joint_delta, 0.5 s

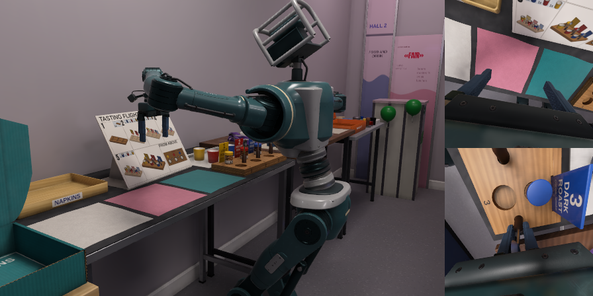R joints 104 99 -105 120 -92 90 -64, 311 -446 918, 0 0 -100, 100 -8 0, 19. L joints 110 55 -96 101 -76 98 -133, 452 268 1044, 0 0 -100, 0 -100 0, 110. Torso joints 365. Base. Camera -446 1303 1263, 50 -84 -19, -86 -51 0

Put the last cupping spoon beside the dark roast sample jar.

R486499489499490478500495 B500500500
